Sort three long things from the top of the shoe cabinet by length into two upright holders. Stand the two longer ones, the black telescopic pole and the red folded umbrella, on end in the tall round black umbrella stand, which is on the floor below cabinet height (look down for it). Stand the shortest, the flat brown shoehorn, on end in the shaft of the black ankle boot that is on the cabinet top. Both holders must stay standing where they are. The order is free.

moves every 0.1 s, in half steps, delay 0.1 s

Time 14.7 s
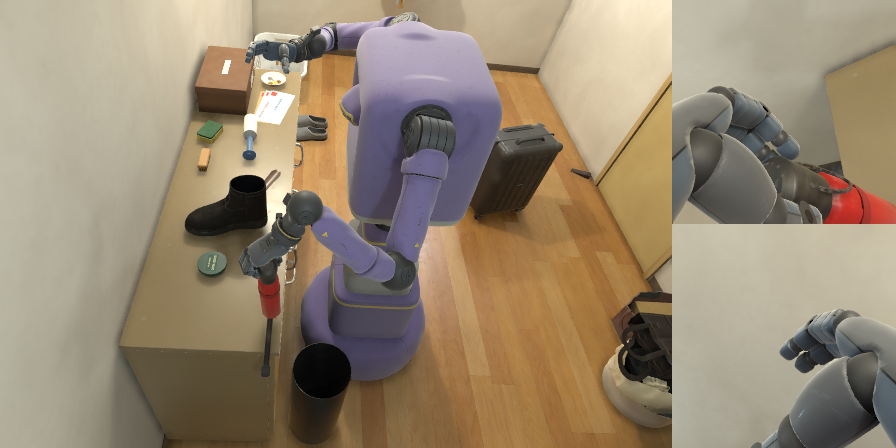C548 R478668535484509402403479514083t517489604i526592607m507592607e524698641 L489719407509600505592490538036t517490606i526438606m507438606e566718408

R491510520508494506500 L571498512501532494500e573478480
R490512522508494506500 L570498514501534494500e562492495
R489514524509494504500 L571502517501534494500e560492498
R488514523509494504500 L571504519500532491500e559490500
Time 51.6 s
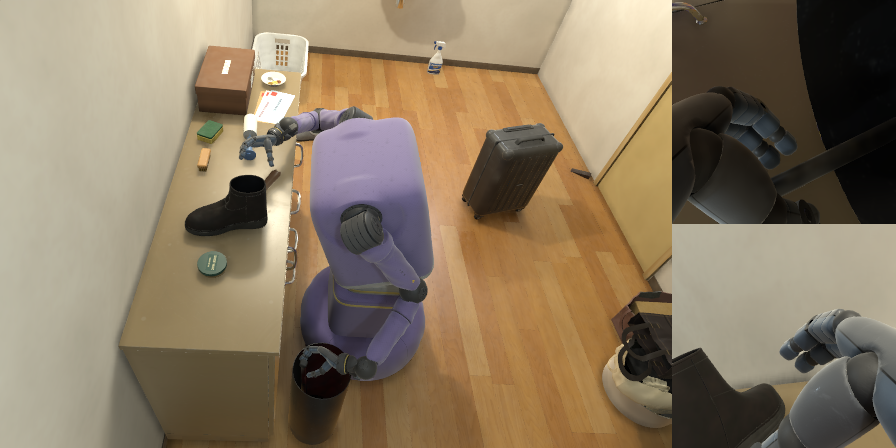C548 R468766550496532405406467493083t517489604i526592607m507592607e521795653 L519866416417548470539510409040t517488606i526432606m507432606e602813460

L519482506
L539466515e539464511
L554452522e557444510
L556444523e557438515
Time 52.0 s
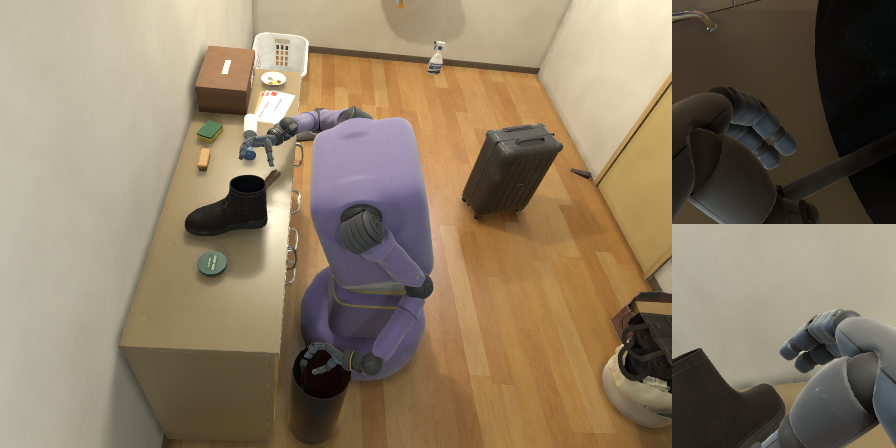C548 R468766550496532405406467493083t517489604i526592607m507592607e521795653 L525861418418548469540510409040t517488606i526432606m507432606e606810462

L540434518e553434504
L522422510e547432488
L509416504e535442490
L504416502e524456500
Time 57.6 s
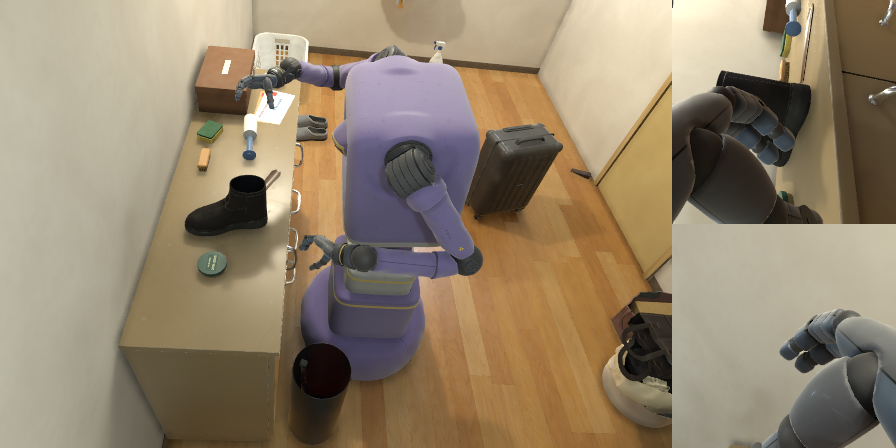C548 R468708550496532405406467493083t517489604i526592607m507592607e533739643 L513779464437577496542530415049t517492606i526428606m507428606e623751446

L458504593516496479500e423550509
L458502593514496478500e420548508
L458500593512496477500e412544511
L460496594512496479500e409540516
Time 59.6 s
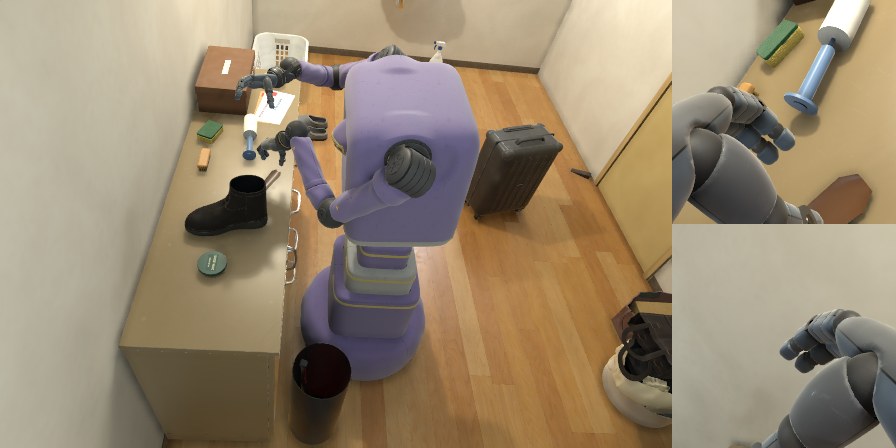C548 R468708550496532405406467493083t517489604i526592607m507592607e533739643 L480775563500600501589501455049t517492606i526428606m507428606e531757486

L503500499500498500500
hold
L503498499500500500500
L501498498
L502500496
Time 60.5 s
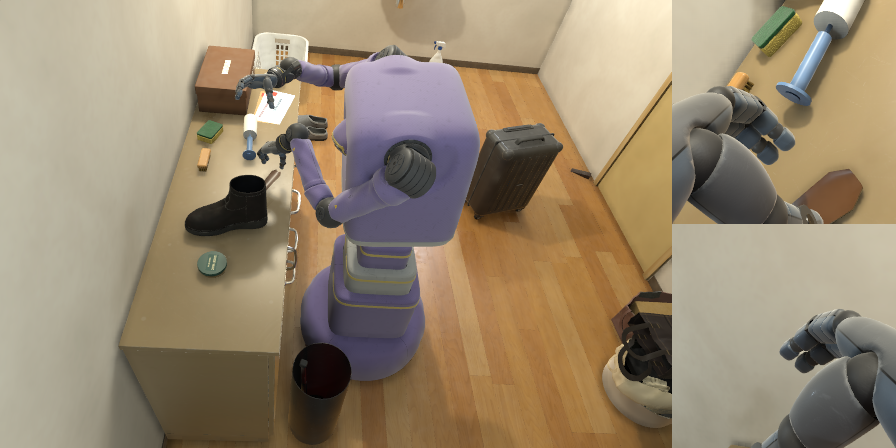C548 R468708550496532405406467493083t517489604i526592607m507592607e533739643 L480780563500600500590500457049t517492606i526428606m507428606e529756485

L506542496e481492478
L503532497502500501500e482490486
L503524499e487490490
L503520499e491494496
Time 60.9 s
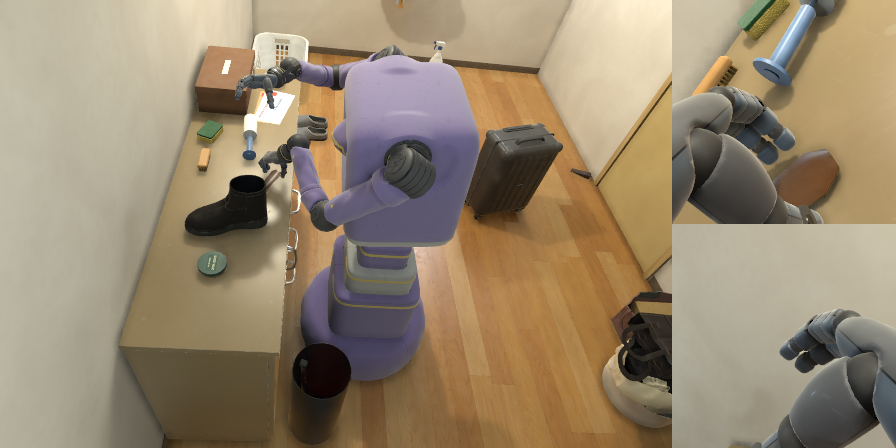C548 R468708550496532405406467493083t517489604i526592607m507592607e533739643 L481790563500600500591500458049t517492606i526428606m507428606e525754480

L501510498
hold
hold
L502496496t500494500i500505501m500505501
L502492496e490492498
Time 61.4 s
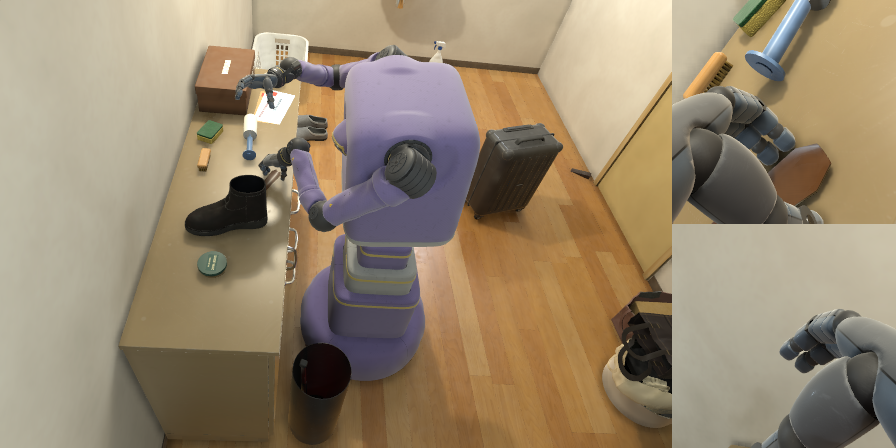C548 R468708550496532405406467493083t517489604i526592607m507592607e533739643 L481793563500600500591500458049t517493606i526428606m507428606e524754479

Lt500494500i500505500m500505500e488490497
L503494499t500496500i500505500m500505500
Lt500496500i500506500m500506500
Lt500496500
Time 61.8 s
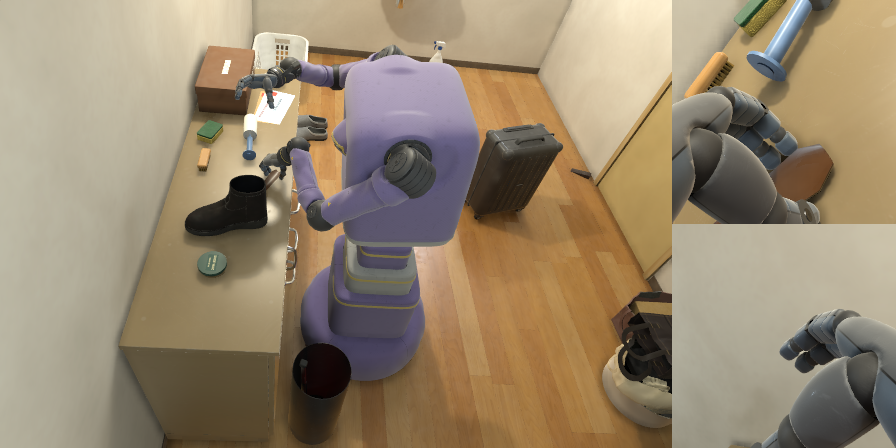C548 R468708550496532405406467493083t517489604i526592607m507592607e533739643 L481792563500600500591500458038t517487606i526433607m507433607e523752479

Lt500496500i500505500m500505500
Lt500496500i500506500m500506500
Lt500501500i500501500m500506500
Lt500497499i500502499m500501499
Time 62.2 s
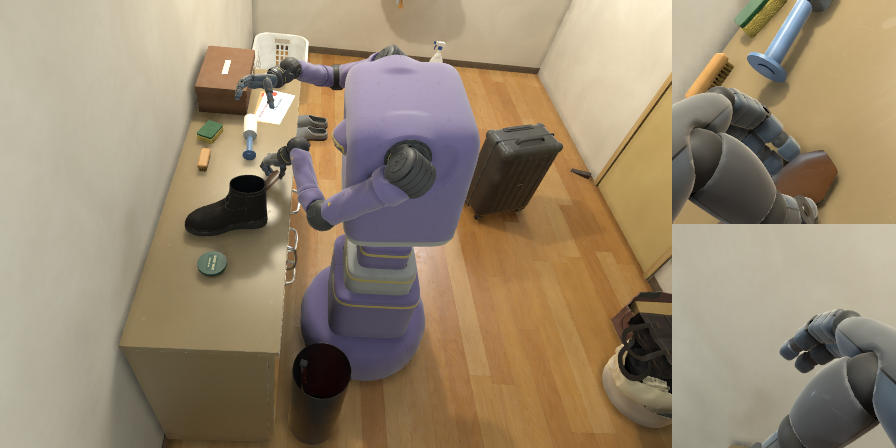C548 R468708550496532405406467493083t517489604i526592607m507592607e533739643 L481792563500600500591500458029t517484606i526439607m507439607e523752479

Lt500492499i500504498m500501499
Lt501487497i500507497m500503498
Lt501488498
Lt501487497i500509497m500505499
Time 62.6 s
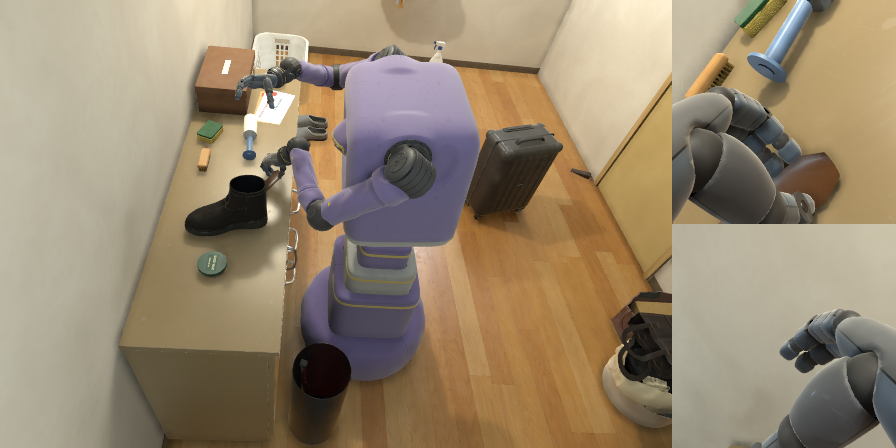C548 R468708550496532405406467493083t517489604i526592607m507592607e533739643 L481792563500600500591500458023t517481605i526442606m507442606e523752479

hold
Lt501486497i500509498
hold
hold
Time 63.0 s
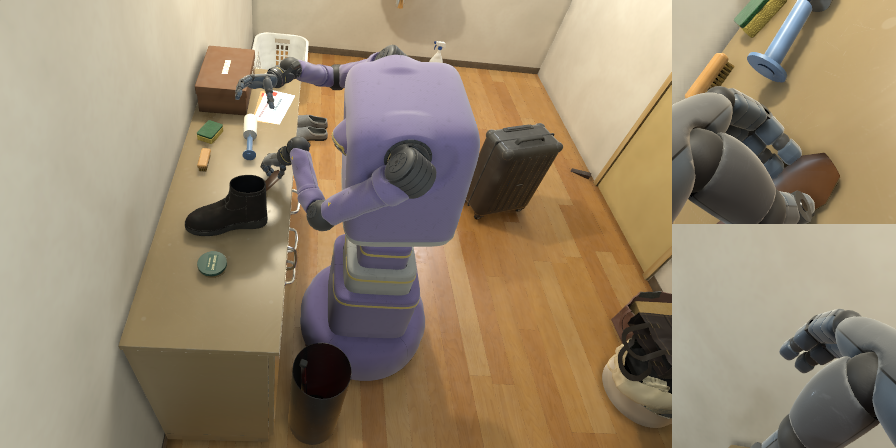C548 R468708550496532405406467493083t517489604i526592607m507592607e533739643 L481792563500600500591500458022t517481606i526443606m507443606e523752479

hold
L503476499e484486497
L501452498502500501500e467472492
L494442495510502502500e459466475
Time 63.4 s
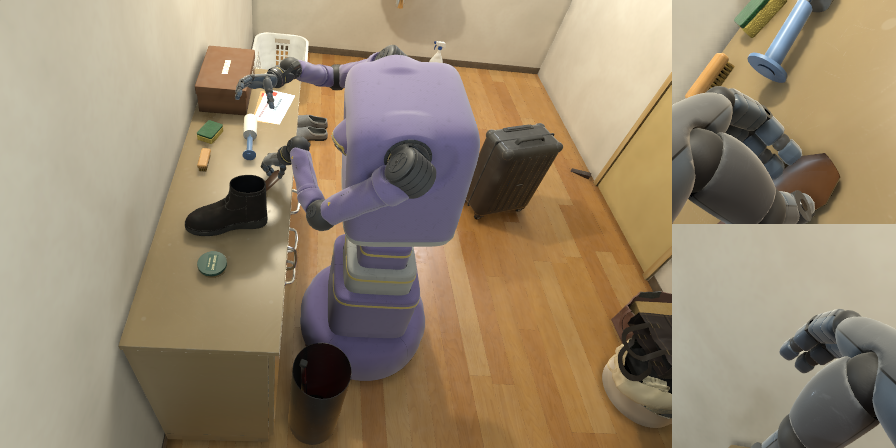C548 R468708550496532405406467493083t517489604i526592607m507592607e533739643 L481790563500600500591500458022t517481606i526443606m507443606e522751479

L487442490518504504500e467472461
L471432481527504503500e476480450
L455422473531504503500
L445420466534504502500
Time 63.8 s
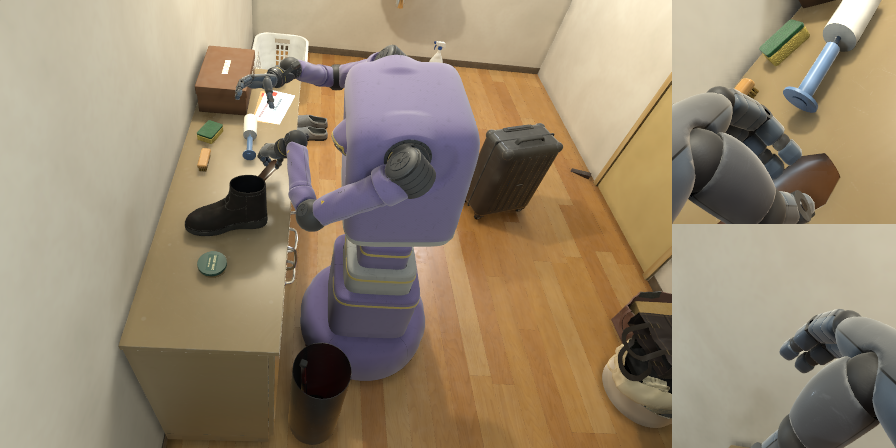C548 R468708550496532405406467493083t517489604i526592607m507592607e533739643 L477777561498599513590507456022t517481606i526443606m507443606e515745471

L443420461534504498500
L443420457533502495500
L445420456533500495500
L449420453533500495500
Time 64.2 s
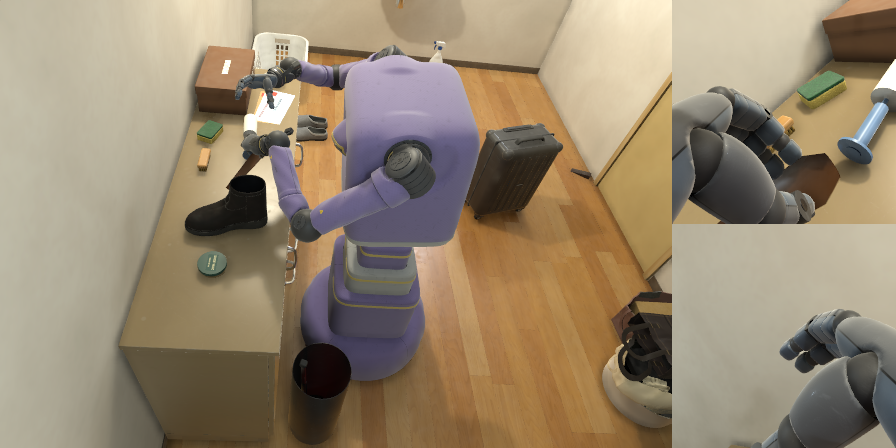C548 R468708550496532405406467493083t517489604i526592607m507592607e533739643 L465760554500593537589517457022t517481606i526443606m507443606e512742458

L452418450531500494500
L458418446532498492500
L466418443533498491500
L473418442534498489500
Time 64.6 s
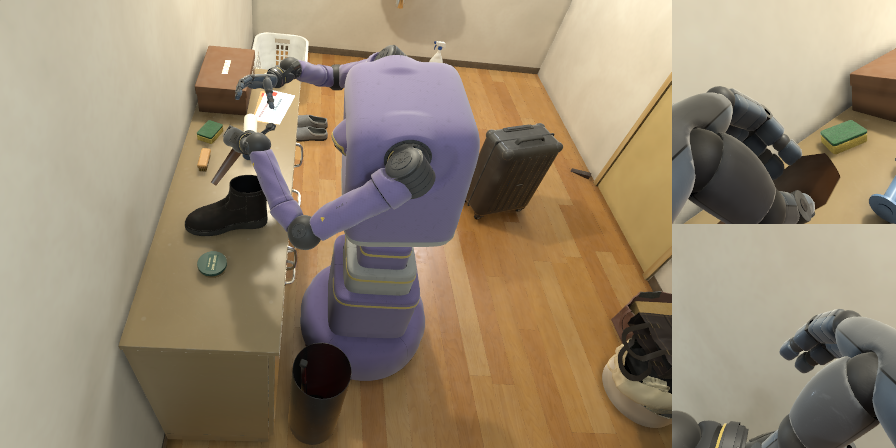C548 R468708550496532405406467493083t517489604i526592607m507592607e533739643 L454742544505581559590522462022t517481606i526443606m507443606e511738448

L481420441534496489500
L491424441534496487500
L500428441534496487500
L509432441533494486500
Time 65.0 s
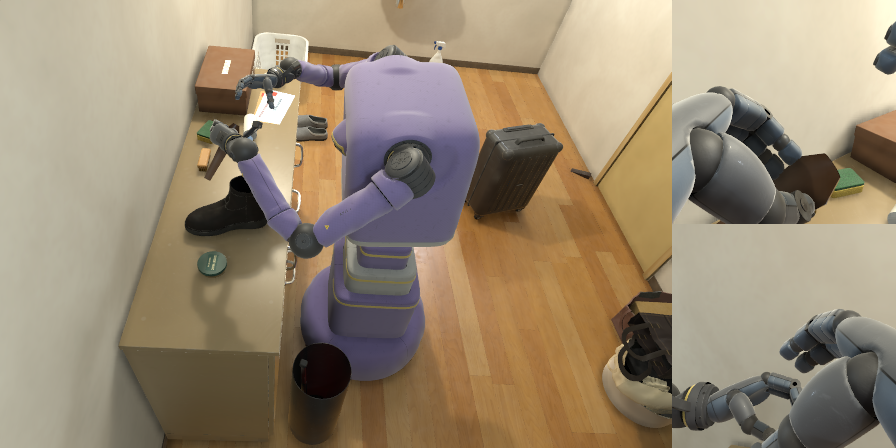C548 R468708550496532405406467493083t517489604i526592607m507592607e533739643 L449724532510562578593522470022t517481606i526443606m507443606e512735440

L518436440531492485500
L527444444531492485500
L534452445531490485500
L541460448530488483500
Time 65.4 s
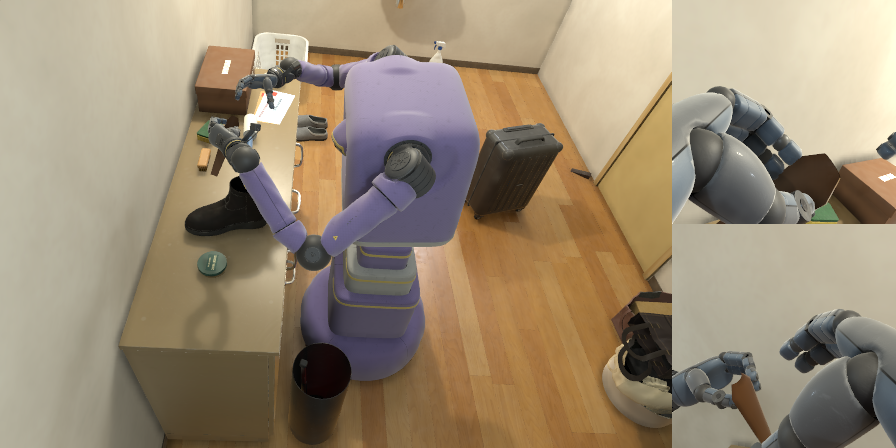C548 R468708550496532405406467493083t517489604i526592607m507592607e533739643 L452710519511541591596518481022t517481606i526443606m507443606e518737431

L545470452528488482500
L544486461525486483500
L540498470523484484500
L528510482517486486500
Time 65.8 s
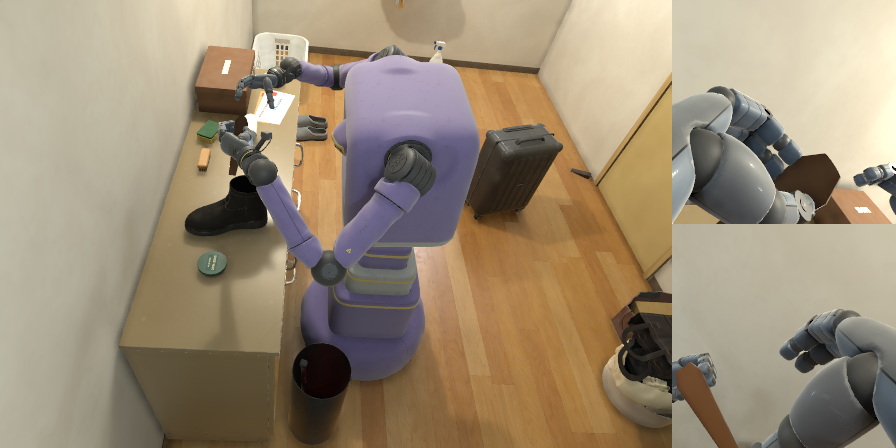C548 R468708550496532405406467493083t517489604i526592607m507592607e533739643 L461704509505519598600508494022t517481606i526443606m507443606e528742424

L515516491511490490500
L507510499
L504502500501498498500t502485496
hold
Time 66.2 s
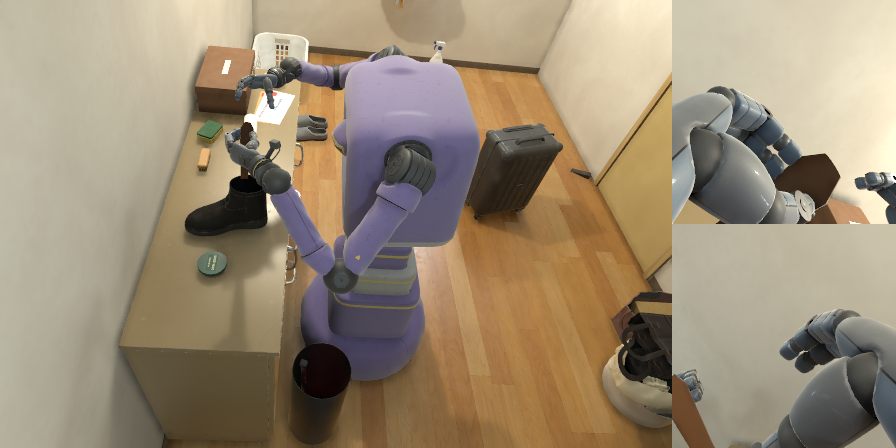C548 R468708550496532405406467493083t517489604i526592607m507592607e533739643 L464706506498510599600500502022t517481606i526443606m507443606e535747423

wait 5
L504498502
hold
hold
hold
L504514500502496501500
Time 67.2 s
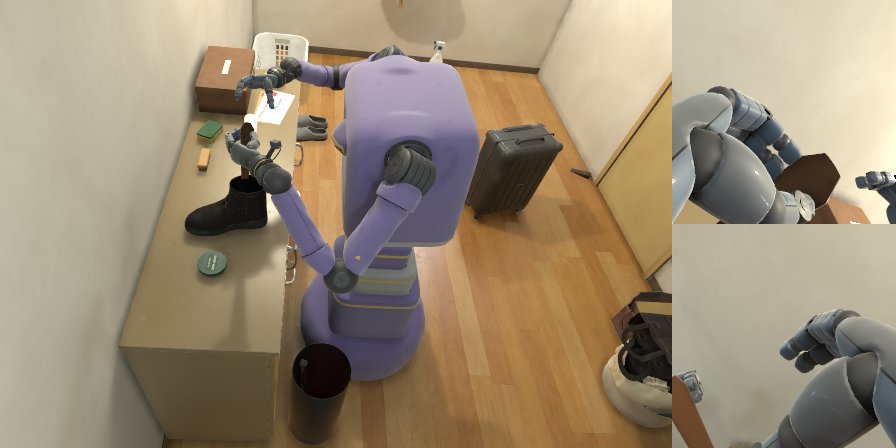C548 R468708550496532405406467493083t517489604i526592607m507592607e533739643 L465706506498510599600499502022t517481606i526443606m507443606e535747423

L506532501502492501500
L510540502500490500500
L510540502500488500500
L508540501502488501500
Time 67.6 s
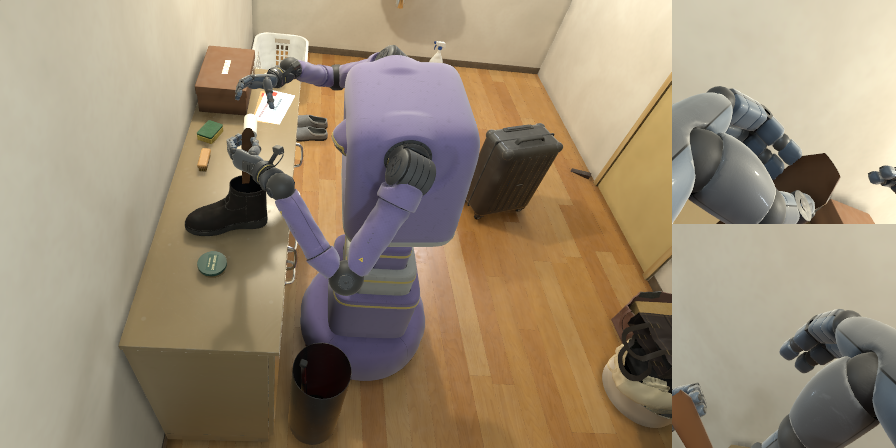C548 R468708550496532405406467493083t517489604i526592607m507592607e533739643 L465712507493510599600500507022t517481606i526443606m507443606e540751424

L508542501502488501500
L506544501500492500500
L504546500
L503548499
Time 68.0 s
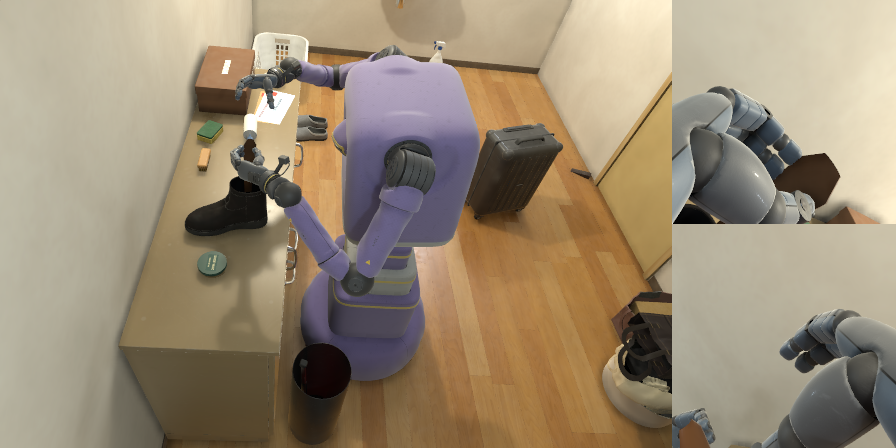C548 R468708550496532405406467493083t517489604i526592607m507592607e533739643 L466722507485509598599500515022t517481606i526443606m507443606e548758428

L503550499
L501550498
L503550499499498502500
L503550499
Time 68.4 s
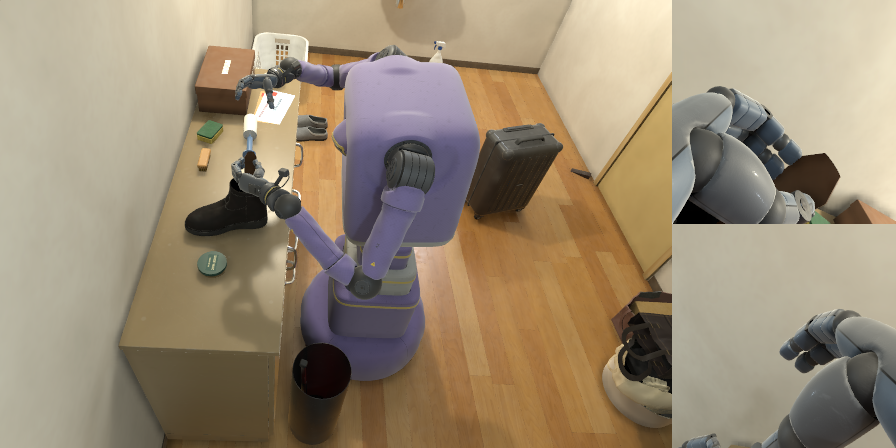C548 R468708550496532405406467493083t517489604i526592607m507592607e533739643 L466734507485509598599500515022t517481606i526443606m507443606e553759427

L503548499500500500500
L503546499
L503540499
L503522499
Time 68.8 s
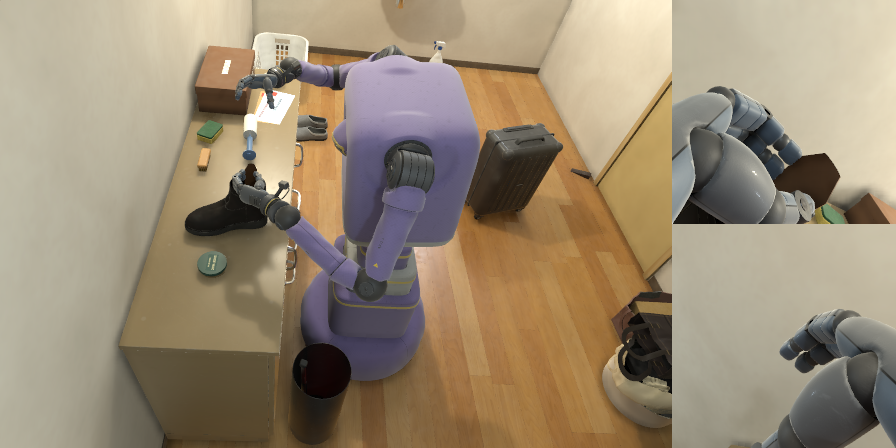C548 R468708550496532405406467493083t517489604i526592607m507592607e533739643 L466743507484509598599500516022t517481606i526443606m507443606e556759425

L503506499
hold
hold
Lt501492499i500504499m500502500
Lt499500500i500501500m500501500
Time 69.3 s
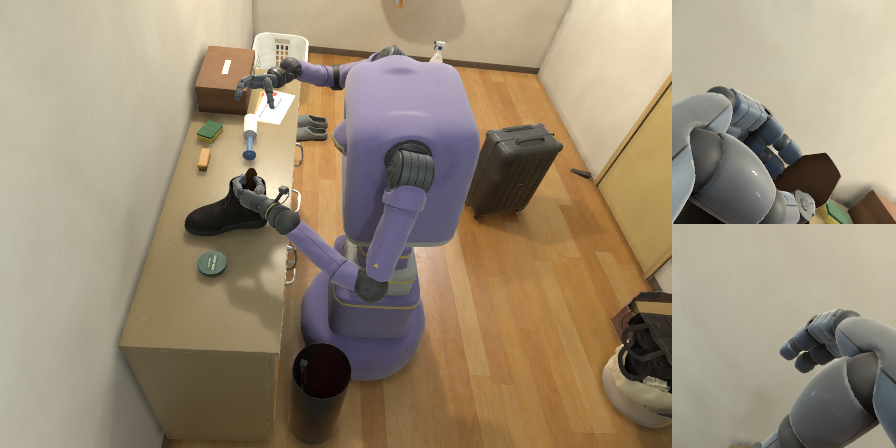C548 R468708550496532405406467493083t517489604i526592607m507592607e533739643 L467748506484509598599500516022t517481606i526443606m507443606e557758425

Lt500502500i500498500m500498500
Lt500504500i500496500m500496500
Lt500510500i500489500m500488500
Li500488500m500488500
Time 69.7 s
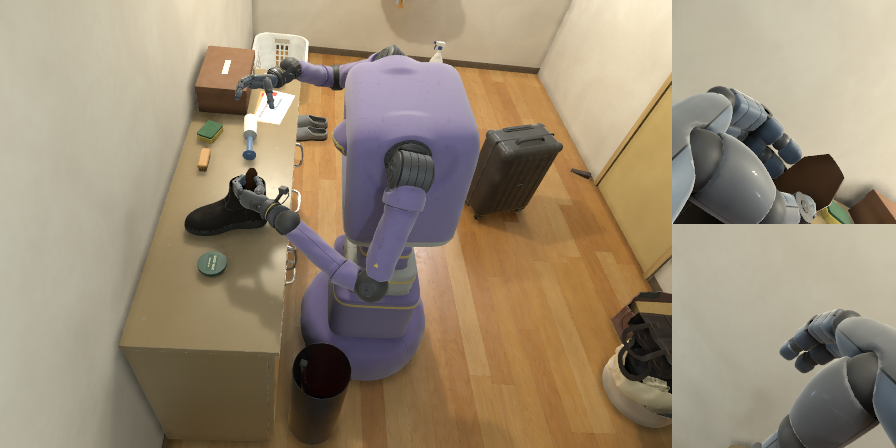C548 R468708550496532405406467493083t517489604i526592607m507592607e533739643 L467748506484509598599500516026t517482606i526441606m507441606e557758425

hold
Lt500502500
hold
hold
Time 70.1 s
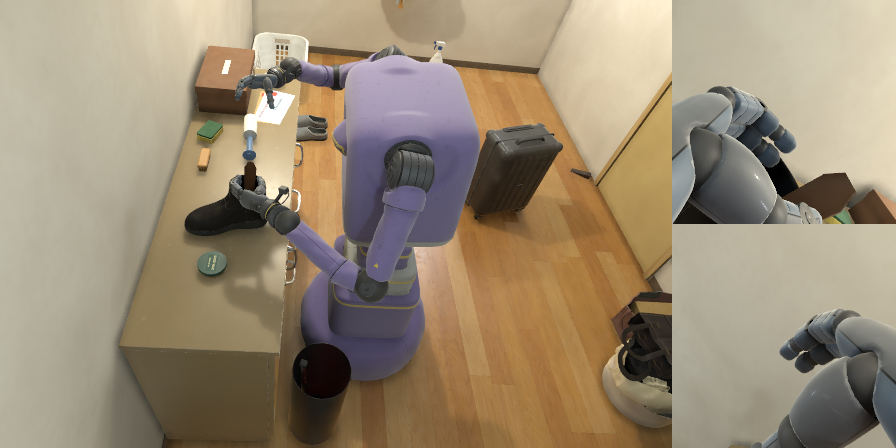C548 R468708550496532405406467493083t517489604i526592607m507592607e533739643 L467748506484509598599500516046t517491606i526430606m507430606e557758425

hold
hold
L505488480
L509478460
L513472442
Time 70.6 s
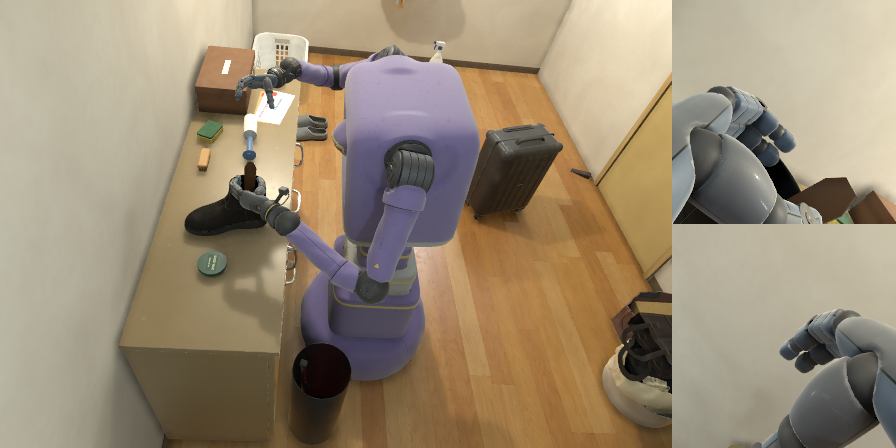C548 R468708550496532405406467493083t517489604i526592607m507592607e533739643 L467747503484509598599500516046t517491606i526429606m507429606e557757423

L518468436
L542458446
L564452465501500503500
L576452482
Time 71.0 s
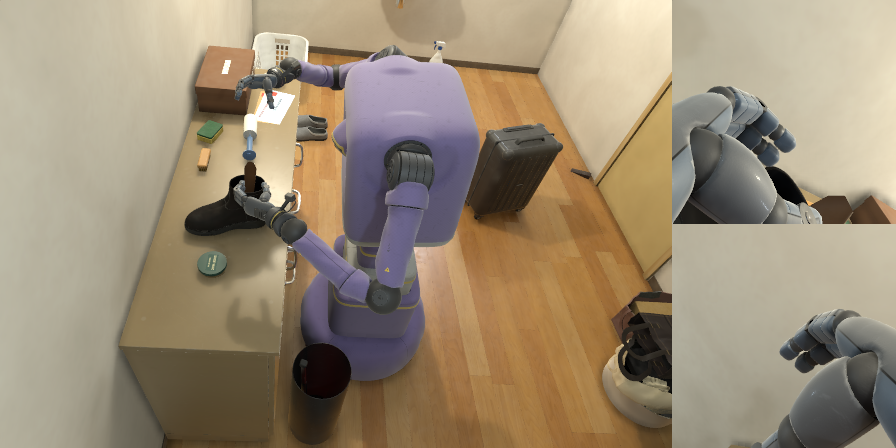C548 R468708550496532405406467493083t517489604i526592607m507592607e533739643 L473739491484509598599500516046t517491606i526429606m507429606e562747410

L576456492
L563464496
L544474496500502500500
L523486497
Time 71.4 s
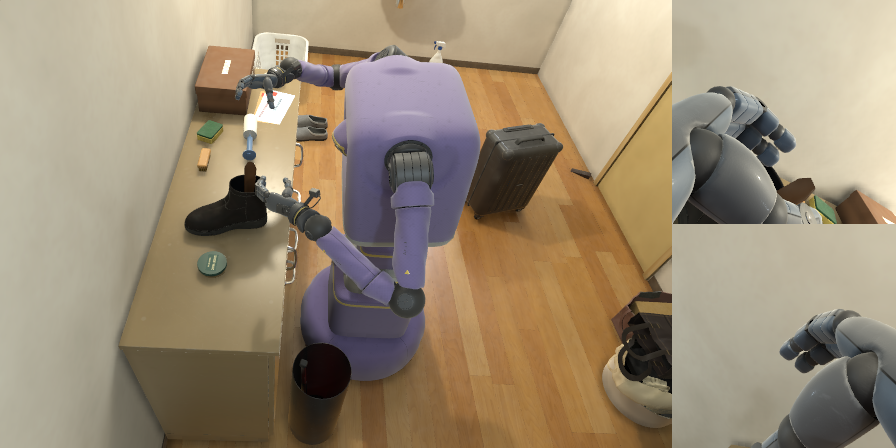C548 R468708550496532405406467493083t517489604i526592607m507592607e533739643 L487732489484509598599501516046t517491606i526429606m507429606e576745406

hold
hold
hold
hold
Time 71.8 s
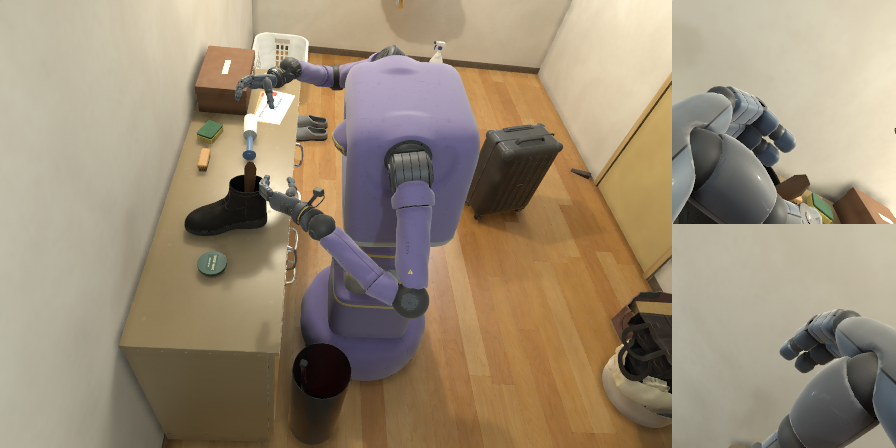C548 R468708550496532405406467493083t517489604i526592607m507592607e533739643 L489730489485509598599501515046t517491606i526429606m507429606e578743405

hold
hold
hold
hold
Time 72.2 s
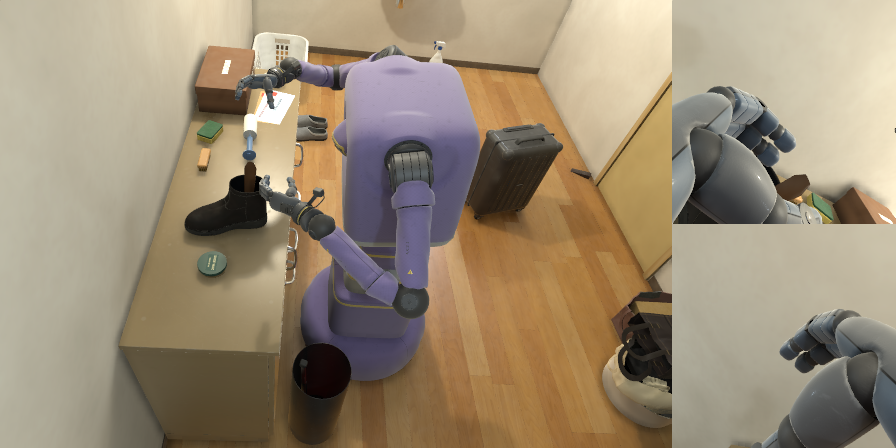C548 R468708550496532405406467493083t517489604i526592607m507592607e533739643 L489730489485509598599501515046t517491606i526429606m507429606e578743405

hold
hold
hold
hold
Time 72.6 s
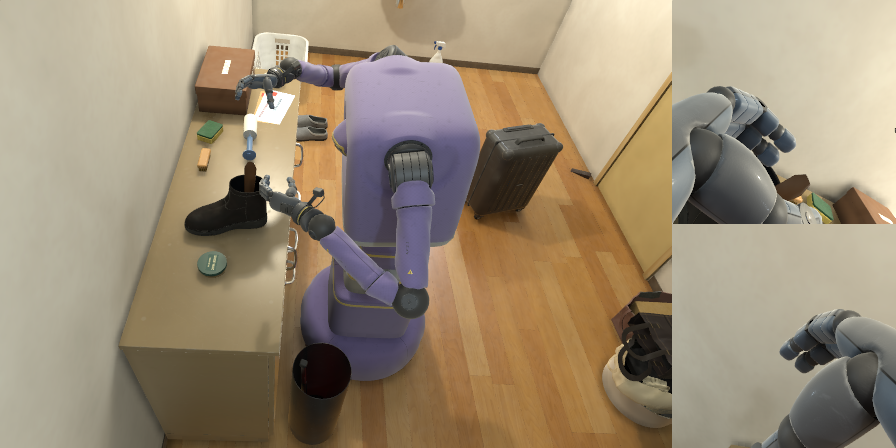C548 R468708550496532405406467493083t517489604i526592607m507592607e533739643 L489730489485509598599501515046t517491606i526429606m507429606e578743405

done
